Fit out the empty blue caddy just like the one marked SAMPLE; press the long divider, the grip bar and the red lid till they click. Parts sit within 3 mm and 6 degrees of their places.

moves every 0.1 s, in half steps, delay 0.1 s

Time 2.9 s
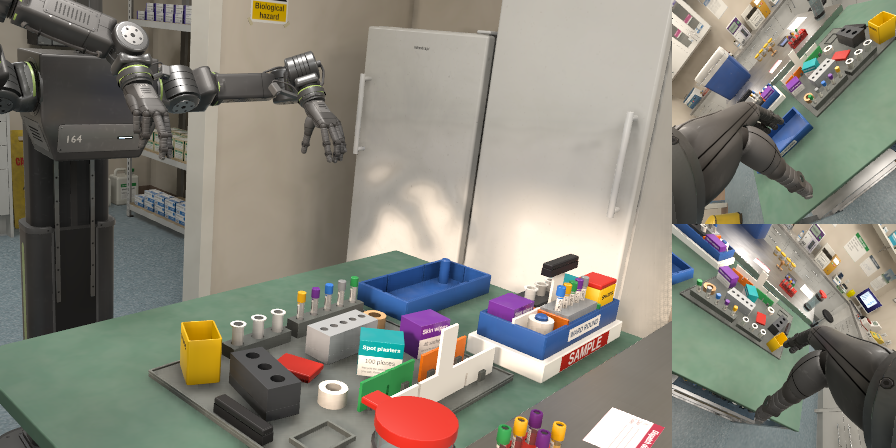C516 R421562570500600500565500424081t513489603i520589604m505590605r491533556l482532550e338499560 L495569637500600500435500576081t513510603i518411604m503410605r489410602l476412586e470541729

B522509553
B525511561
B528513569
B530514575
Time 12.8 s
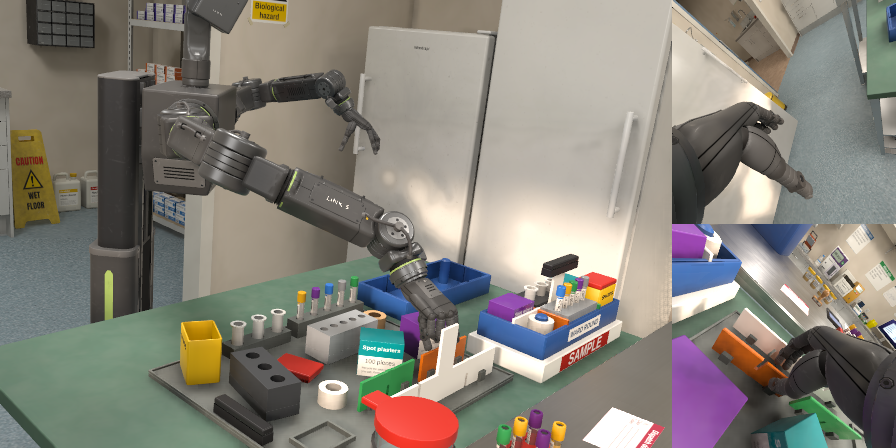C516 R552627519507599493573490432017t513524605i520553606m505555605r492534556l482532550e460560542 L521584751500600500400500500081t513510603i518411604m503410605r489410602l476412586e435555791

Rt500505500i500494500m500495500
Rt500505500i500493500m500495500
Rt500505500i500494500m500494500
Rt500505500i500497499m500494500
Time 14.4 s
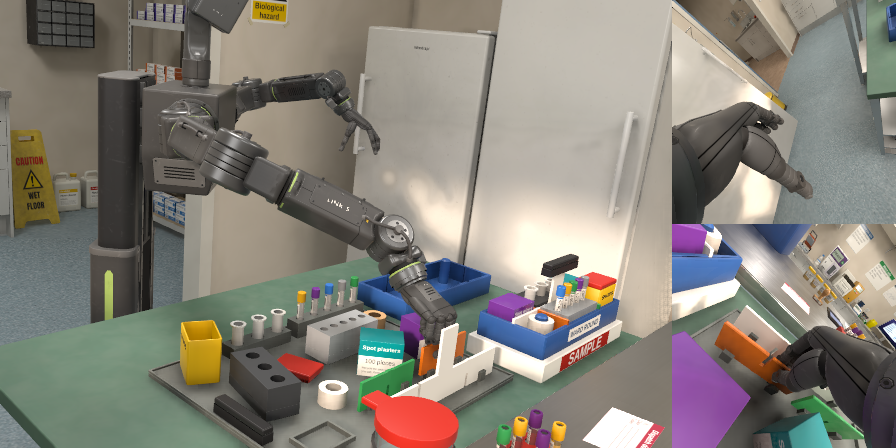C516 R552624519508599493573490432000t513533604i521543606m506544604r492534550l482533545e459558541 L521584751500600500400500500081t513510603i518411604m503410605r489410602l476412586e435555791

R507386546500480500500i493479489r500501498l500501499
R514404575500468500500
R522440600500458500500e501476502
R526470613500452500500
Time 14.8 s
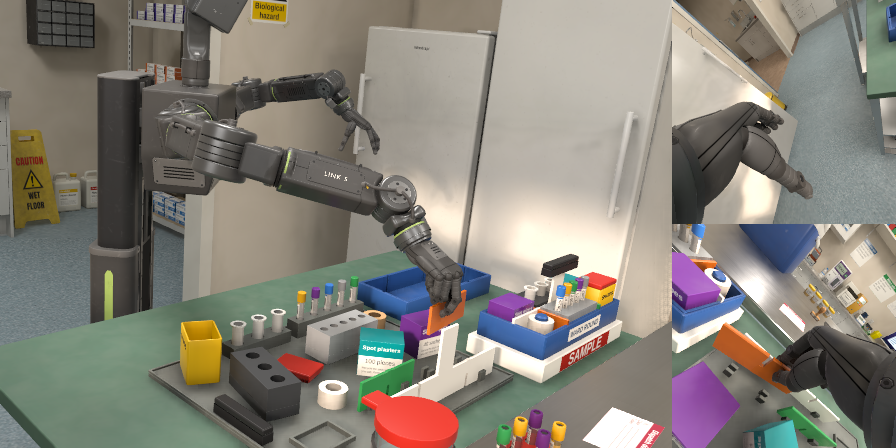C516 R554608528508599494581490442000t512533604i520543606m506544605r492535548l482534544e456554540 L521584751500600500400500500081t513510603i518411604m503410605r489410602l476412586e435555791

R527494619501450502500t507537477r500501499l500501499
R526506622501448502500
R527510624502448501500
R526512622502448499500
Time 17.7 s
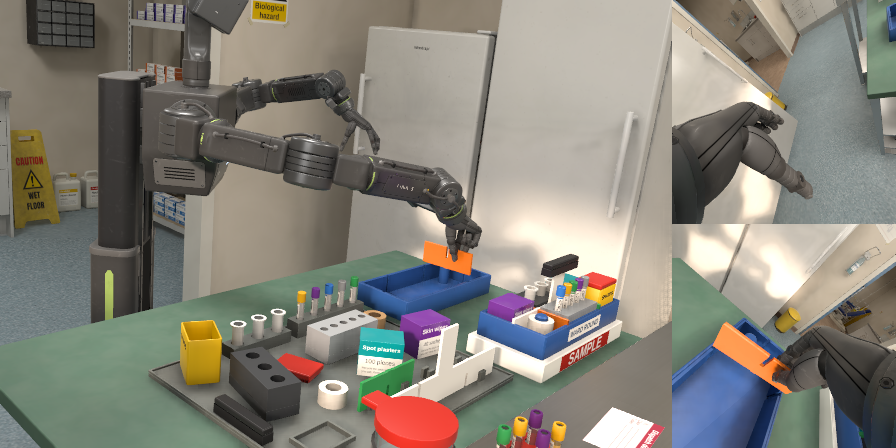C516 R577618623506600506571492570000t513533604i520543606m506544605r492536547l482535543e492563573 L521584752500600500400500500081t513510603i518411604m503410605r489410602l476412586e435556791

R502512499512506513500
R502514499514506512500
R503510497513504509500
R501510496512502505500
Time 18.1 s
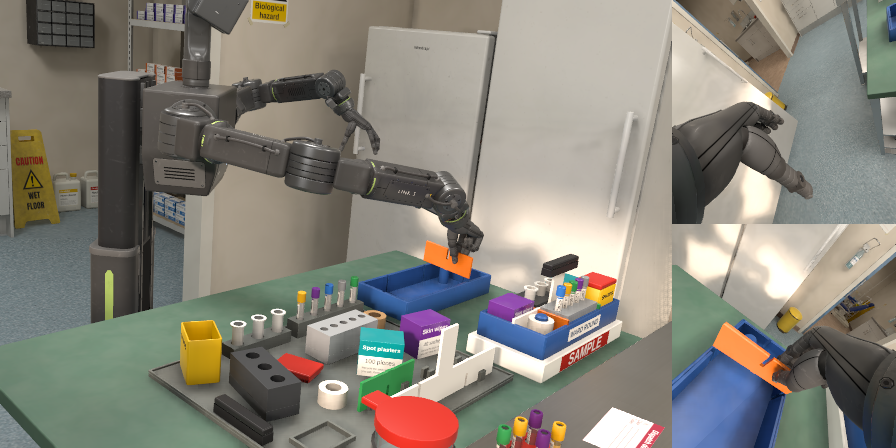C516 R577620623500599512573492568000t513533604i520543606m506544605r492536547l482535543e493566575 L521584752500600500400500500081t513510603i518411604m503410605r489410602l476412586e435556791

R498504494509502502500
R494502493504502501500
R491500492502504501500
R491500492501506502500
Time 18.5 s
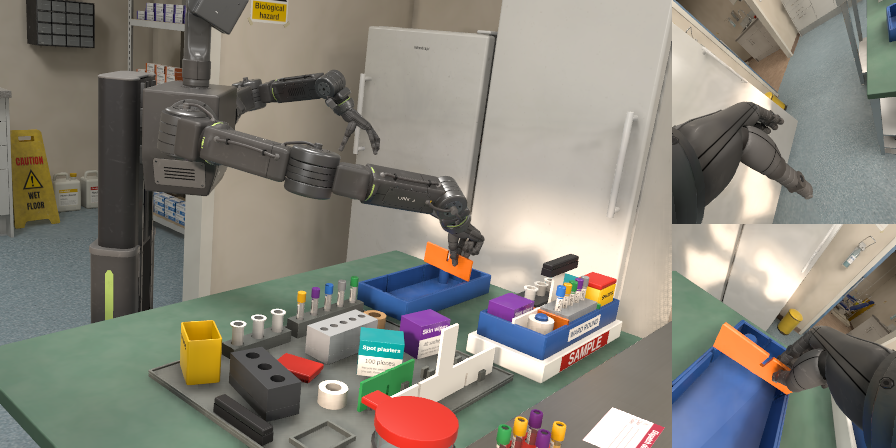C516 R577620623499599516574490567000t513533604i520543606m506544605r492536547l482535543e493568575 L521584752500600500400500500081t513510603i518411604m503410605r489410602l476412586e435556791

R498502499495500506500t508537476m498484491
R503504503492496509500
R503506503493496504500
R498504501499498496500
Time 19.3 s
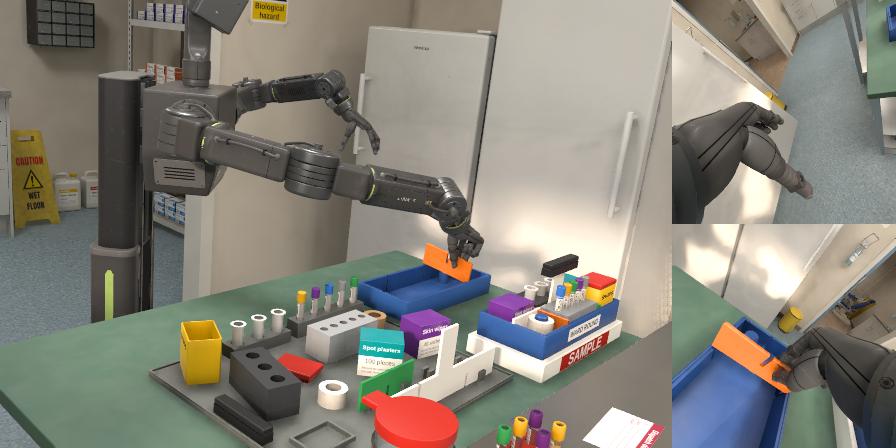C516 R577622623499599514574492567000t513533604i520544606m506545605r492536547l482535543e493568575 L521584752500600500400500500081t513510603i518411604m503410605r489410602l476412586e435556791

hold
R496498501496506495500
R496500501493510490500
R496500501490510488500
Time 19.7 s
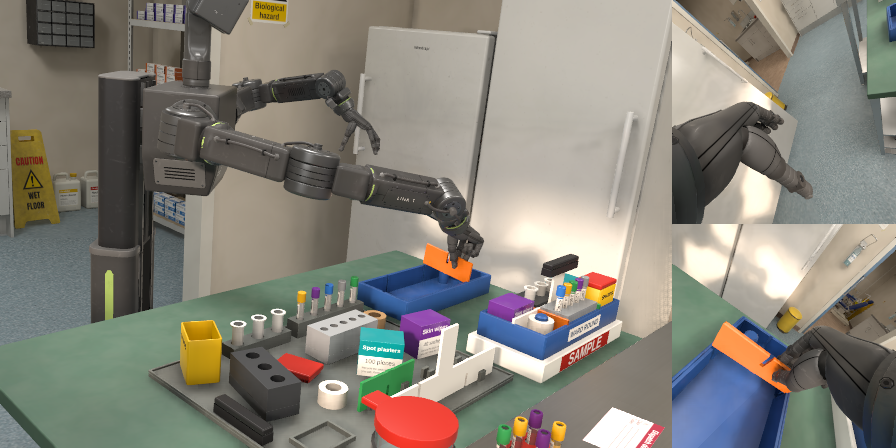C516 R577622623500599513575491566000t513533604i520544606m506545605r492536547l482535543e492568575 L521584752500600500400500500081t513510603i518411604m503410605r489410602l476412586e435556791

R495500504490506488500
R496500501491500492500
R496500499494494495500
R495500497497490497500
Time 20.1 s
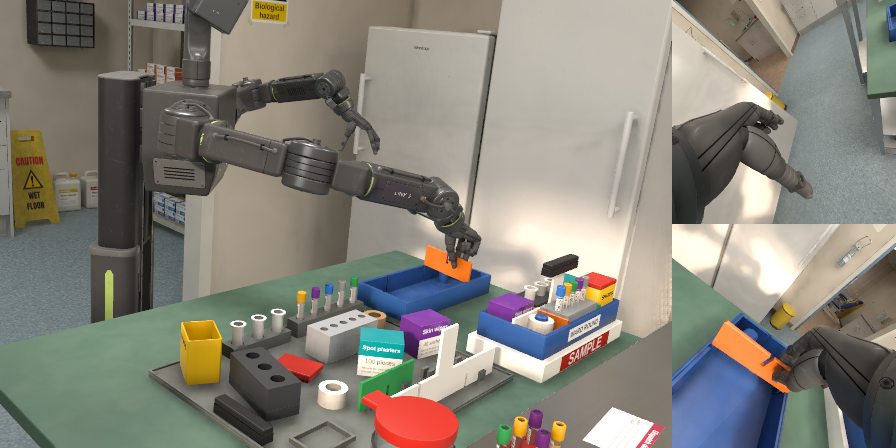C516 R577622623506599508576490564000t513533604i520544606m506545605r492536547l482535543e492565573 L521584752500600500400500500081t513510603i518411604m503410605r489410602l476412586e435556791

R495500497498490499500
R498502499492498502500e508490514
R501502504489504505500
R501502504
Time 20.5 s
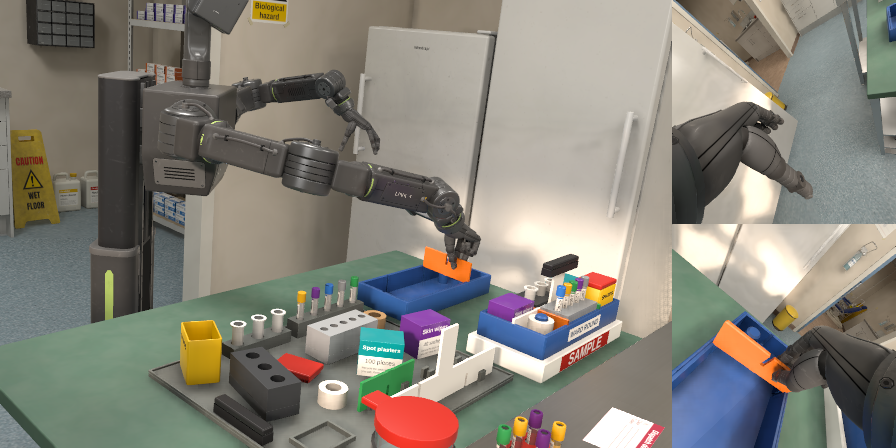C516 R577622623506600505574493567000t513533604i520544606m506545605r492536547l482535543e492565574 L521584752500600500400500500081t513510603i518411604m503410605r489410602l476412586e435556791

R499502502496502501500
Rm498483489
R495500497
R495498497502500499500
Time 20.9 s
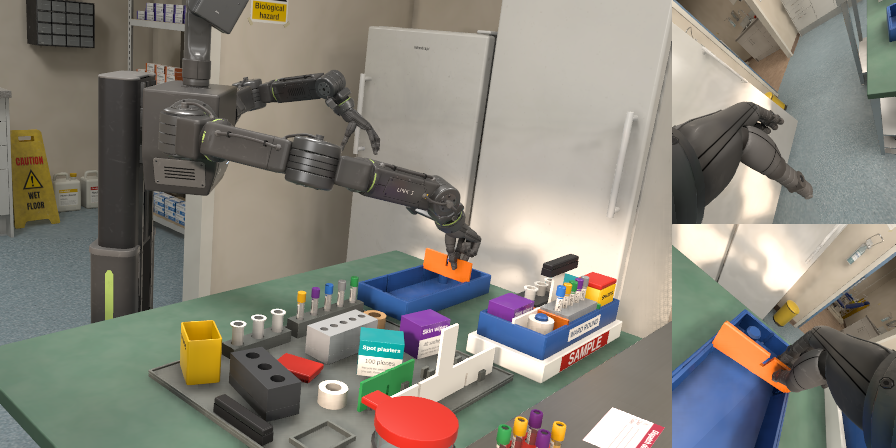C516 R577623623505600503575494566000t513533604i520544606m505545605r492536547l482535543e493564575 L521584752500600500400500500081t513510603i518411604m503410605r489410602l476412586e435556791

hold
R498498499
hold
R498500499
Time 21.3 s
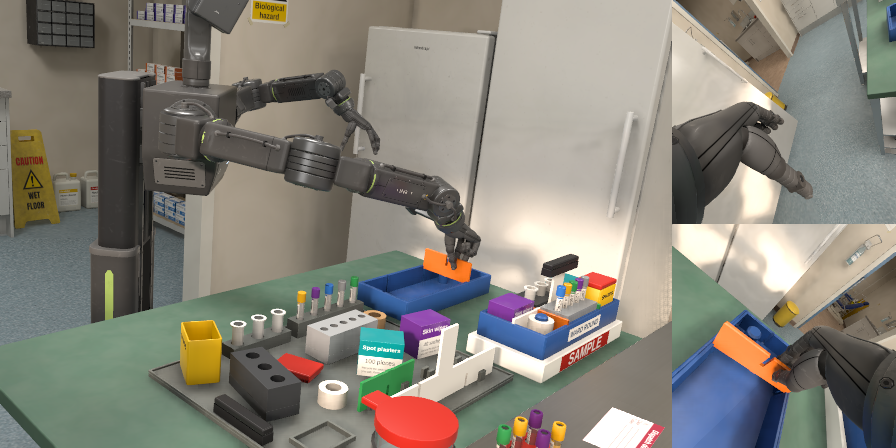C516 R577623623505600504575494566000t513533604i520544606m505545605r492536547l482535543e493564575 L521584752500600500400500500081t513510603i518411604m503410605r489410602l476412586e435556791

R498512499
R498524499
R498534499
R498536499
R498532499
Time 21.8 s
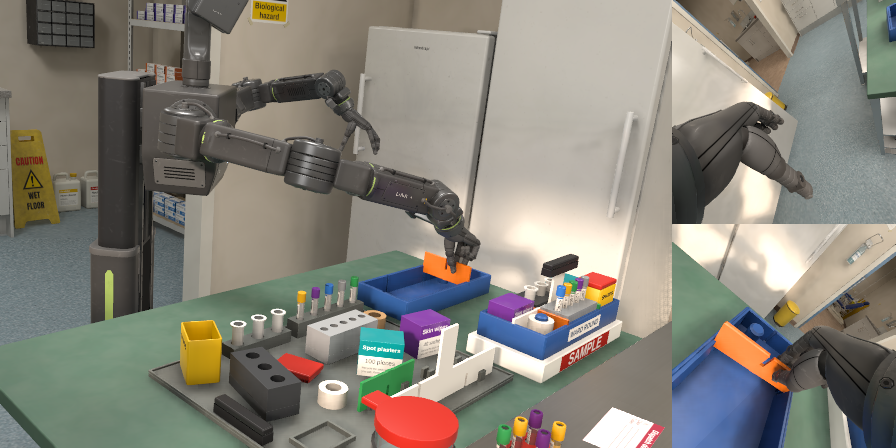C516 R577626623505600504575494566000t513533604i520544606m505545605r492536547l482535543e493566575 L521584752500600500400500500081t513510603i518411604m503410605r489410602l476412586e435556791

R498524499t506529484i495483492m499487492
R498516499t502511496i498494498m500495498
R498510499t500499500i500501500m500501500
Rt500499500i500501500m500501500
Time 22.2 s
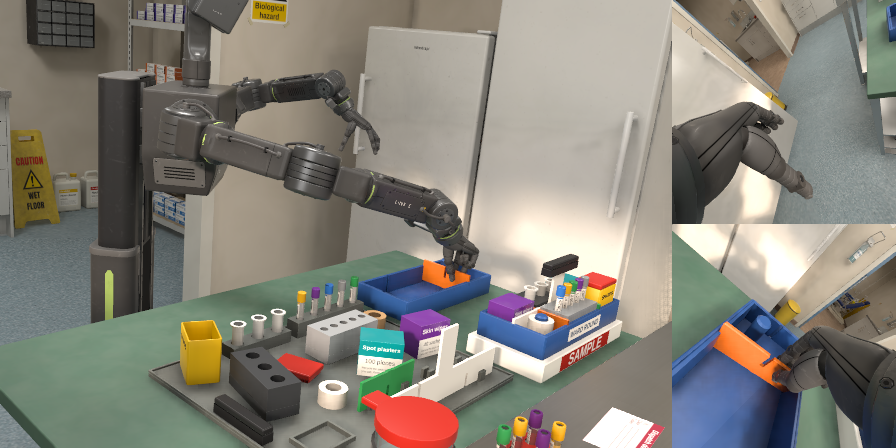C516 R577630623505600504575494566000t513532604i520544606m505545605r492536547l482535543e493568576 L521584752500600500400500500081t513510603i518411604m503410605r489410602l476412586e435556791

Rt500499500i500502500m500502500
Rt500499499i501506501m500502500
Rt500496499i500509500m500505500r500500501l500499501
Rt500493500i501513499m500506500r500498503l500500502
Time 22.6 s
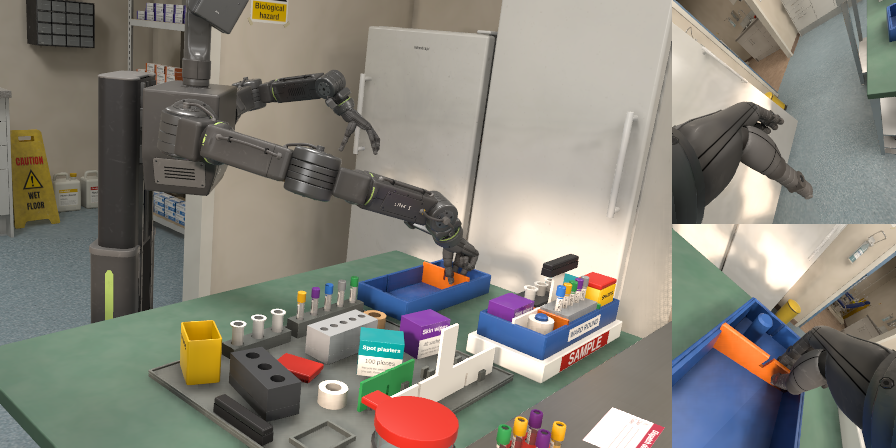C516 R577631623505600503575494566004t512529605i520545606m505547605r492536547l482535543e493569576 L521584752500600500400500500081t513510603i518411604m503410605r489410602l476412586e435556791

Rt500496500i500509498m500505500r500499505l500499503
Ri500503499r500499503l501498503
Rt500501500r500500502l501498504
R498494499t500498500i500501500m500504500r500500502
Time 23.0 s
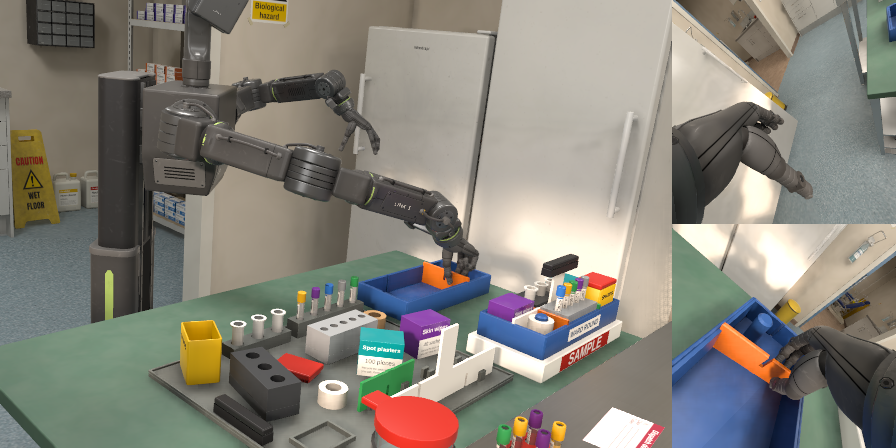C516 R577631623505600503575494566017t513524604i520555605m505553605r492534551l482533546e493569576 L521584752500600500400500500081t513510603i518411604m503410605r489410602l476412586e435556791

R498470499l500500503
R496440495500502500500r500500502
R490412474500508500500e486444469
R484398446500516500500r500500502e473430452
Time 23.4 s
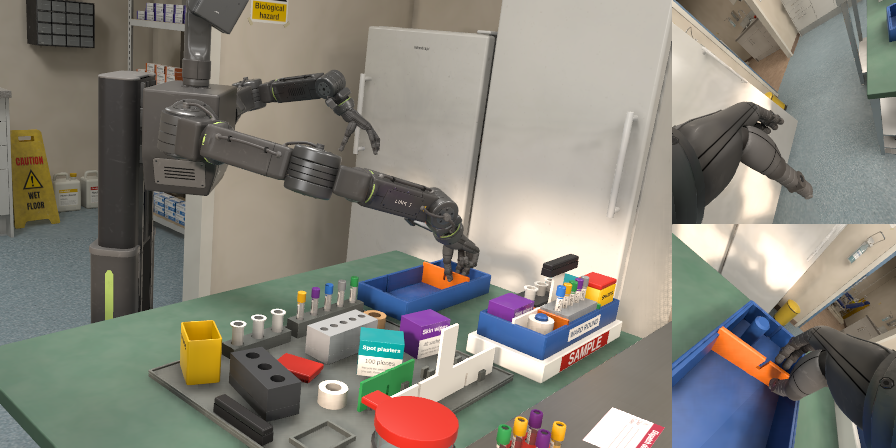C516 R577626623505600503575494566022t512522604i520556605m505557605r492534554l482533550e492565574 L521584752500600500400500500081t513510603i518411604m503410605r489410602l476412586e435556791

R474408412500528500500
R467426383502536499500
R463446363502544499500
R461460355502546499500
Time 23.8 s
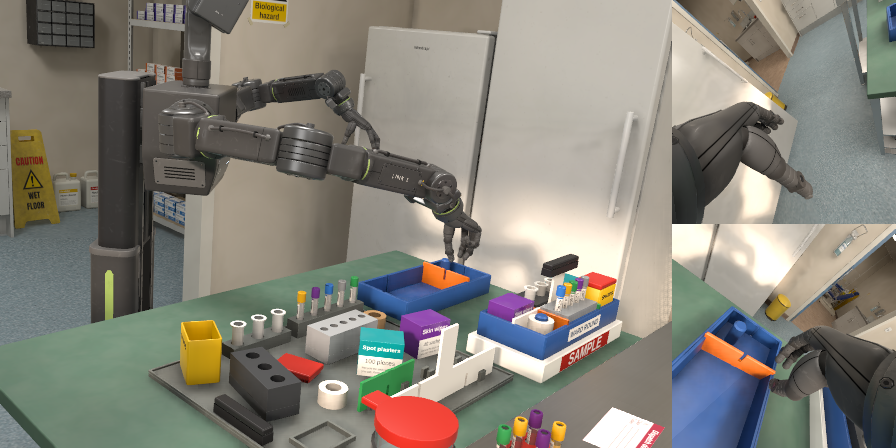C516 R575614613506600503582494557022t512522604i520556605m505557605r492534555l482533550e487557566 L521584752500600500400500500081t513510603i518411604m503410605r489410602l476412586e435556791

R460466351502548499500e428474426
R460468351500548500500e428478434
R460470351500548500500e430480442
R460470351500546500500e430484448
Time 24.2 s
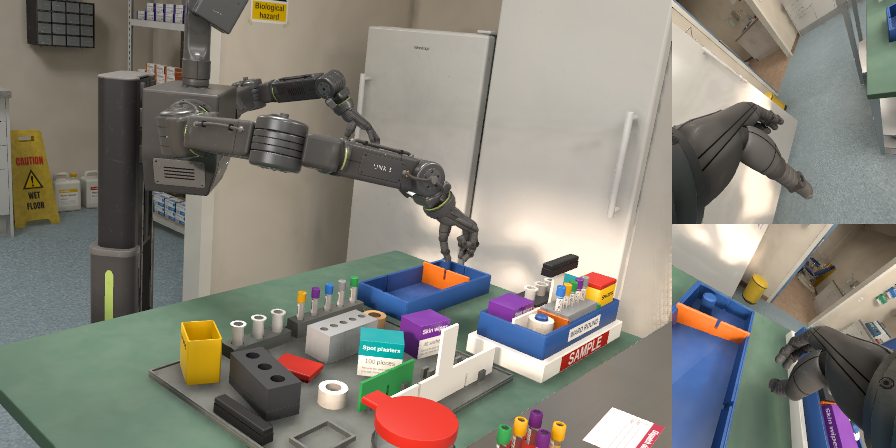C516 R569607588507600502594493532022t512522604i520556605m505557605r492534555l482533550e473551551 L521584751500600500400500500081t513510603i518411604m503410605r489410602l476412586e435556791

R460468353500546500500
R460468353500548500500
R460468351500548500500
R460468351499548498500
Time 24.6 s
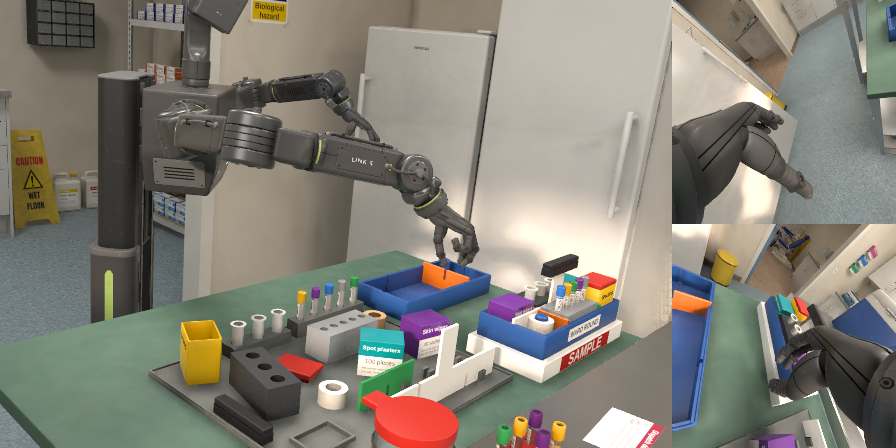C516 R564603568508600501599492511022t512522604i520556605m505557605r492534555l482533550e465550545 L521584751500600500400500500081t513510603i518411604m503410605r489410602l476412586e435556791

R460470351499548498500
R460470353499548498500e454500478
R460470353499548498500e466498483
R460468353498548499500
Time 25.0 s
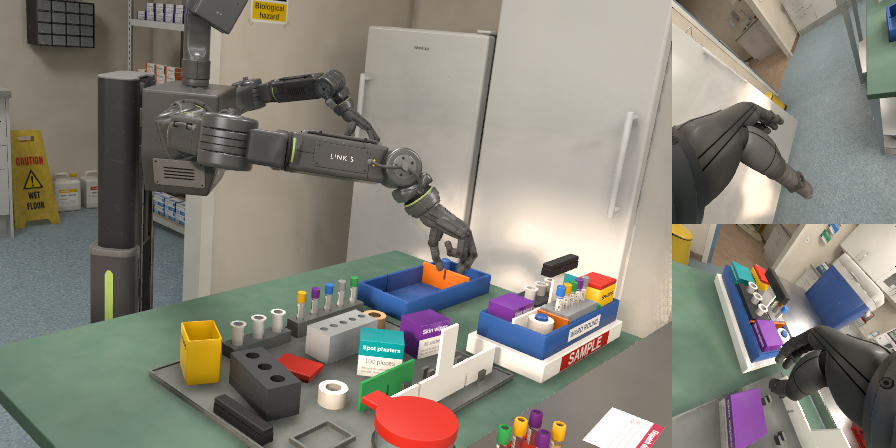C516 R558599545508600499599491486022t512522604i520556605m505557605r492534555l482533550e457551540 L521584751500600500400500500081t513510603i518411604m503410605r489410602l476412586e435556791

R460468353498548501500
R460468351498548501500
R460470351500548500500
R462474353498548499500
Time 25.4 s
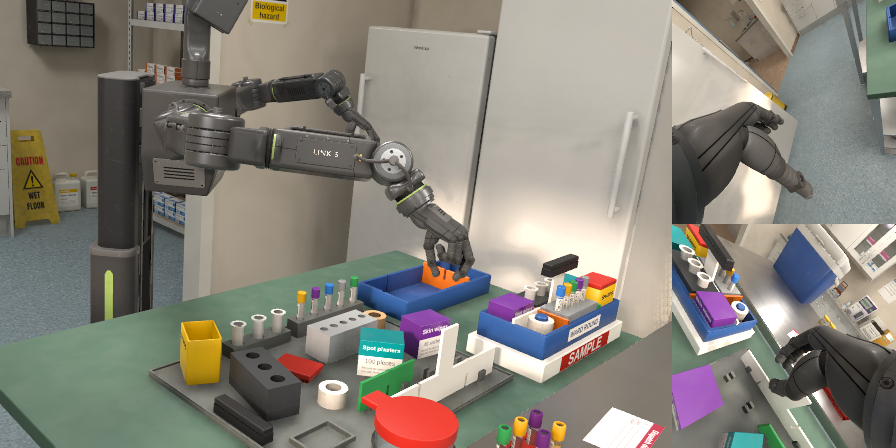C516 R552594519508600497591491459022t512522604i520556605m505557605r492534555l482533550e452551538 L521584751500600500400500500081t513510603i518411604m503410605r489410602l476412586e435556791

R463490356498546499500
R464516365498544499500e524502510
R472558393498536499500e526510511
R480594427498524499500
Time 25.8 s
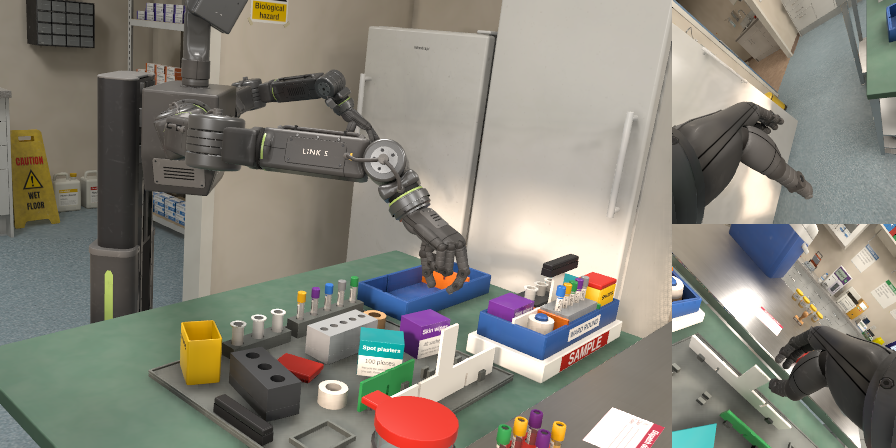C516 R547593498508600495578491438022t512522604i520556605m505557605r492534555l482533550e454552539 L521584751500600500400500500081t513510603i518411604m503410605r489410602l476412586e435556791

R488612460
R495614483498506501500
R496598495
R496578501
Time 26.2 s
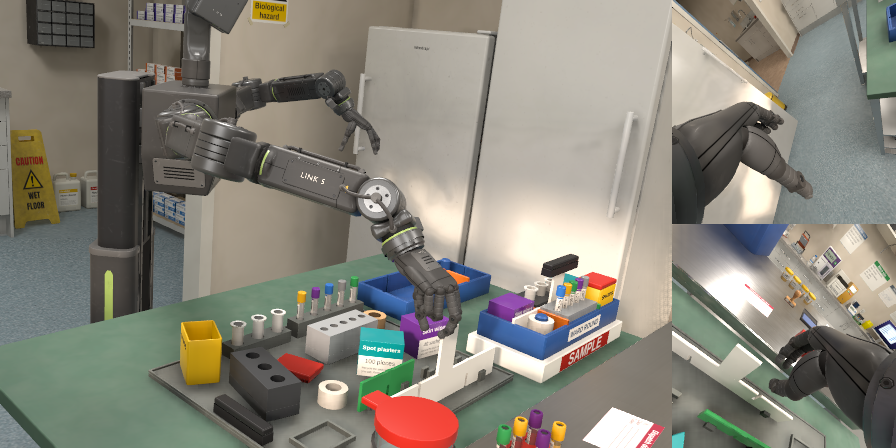C516 R545609490507600494573490432022t512522604i520556605m505557605r492534555l482533550e457557540 L521584751500600500400500500081t513510603i518411604m503410605r489410602l476412586e435556791

R497550503
hold
hold
hold
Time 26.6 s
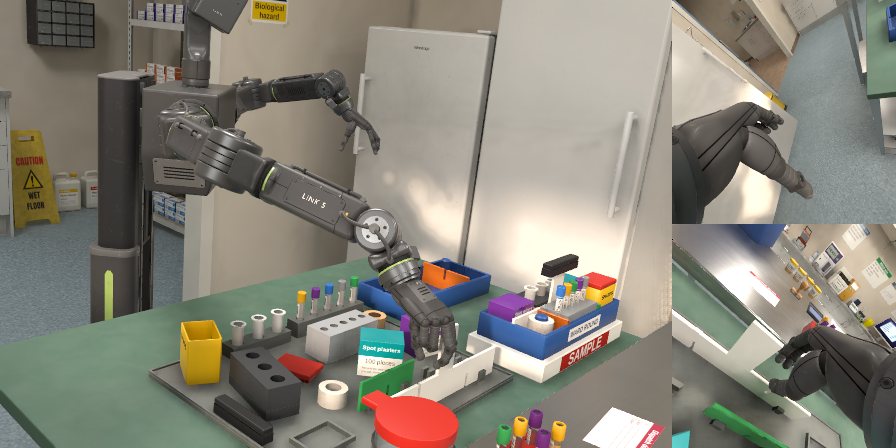C516 R545617490507600493573490432022t512522604i520556605m505557605r492534555l482533550e458559541 L521584751500600500400500500081t513510603i518411604m503410605r489410602l476412586e435556791

R498500501
hold
hold
R497520503499500498500
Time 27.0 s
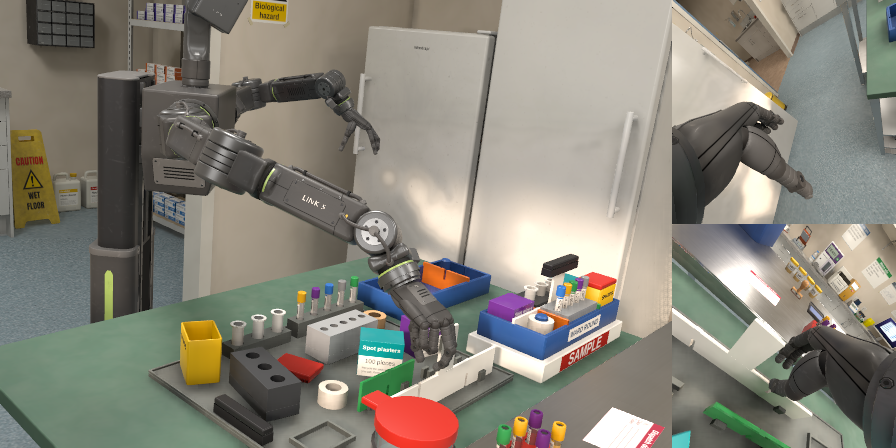C516 R545618490507600493573490432022t512522604i520556605m505557605r492534555l482533550e459559541 L521584751500600500400500500081t513510603i518411604m503410605r489410602l476412586e435556791

R497540503
R497556503
R497560503t500502500i500498500m500497500
R496552501t500504500i500495500m500495500
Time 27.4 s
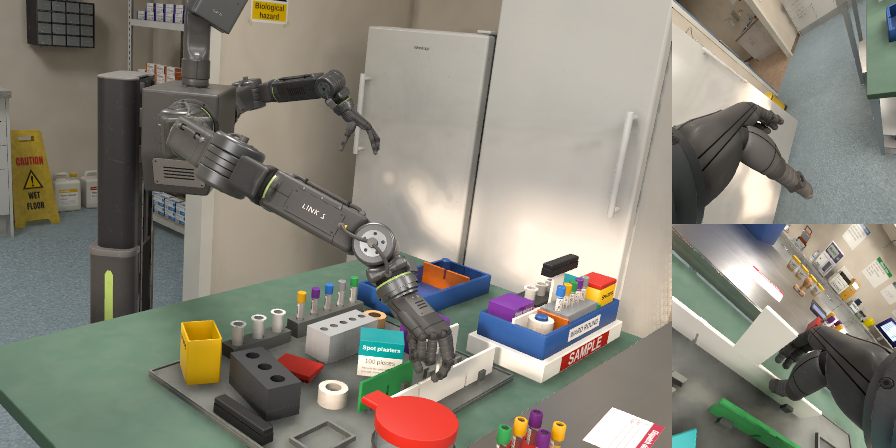C516 R545624491508599493573490432022t512522604i520556605m505557605r492534555l482533550e459561541 L521584751500600500400500500081t513510603i518411604m503410605r489410602l476412586e435556791

R498540501m500495500
Rt500503500i500495500m500495500
R499510502t500503500i500495500m500495500
Rt500503500i500495500m500495500
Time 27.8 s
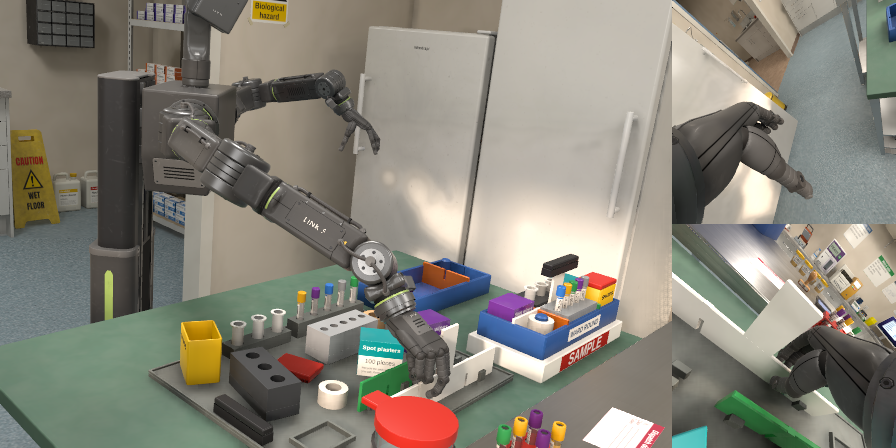C516 R545630491508599493573490432012t513527604i520551605m505551606r492534555l482533550e461564542 L521584751500600500400500500081t513510603i518411604m503410605r489410602l476412586e435556791

Rt500503500i499495500m500494500
Rt500503500i499495500m500494500
Rt500504501i500495500
Rt500504500i500499499m500499499
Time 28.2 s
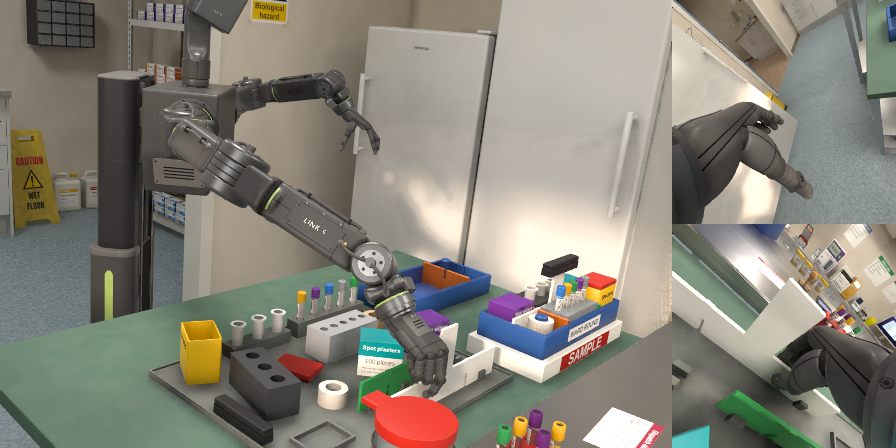C516 R545630491508599493573490432003t513530604i520545606m505545606r492534555l482533550e461565542 L521584751500600500400500500081t513510603i518411604m503410605r489410602l476412586e435556791

Rt501507498i499495498m499494497
Rt503522489i497488494m499487492r500500498l500500498
Rt505534479i495481490m498480488
Rt506536476i494480489m499480486r500500497l501500498
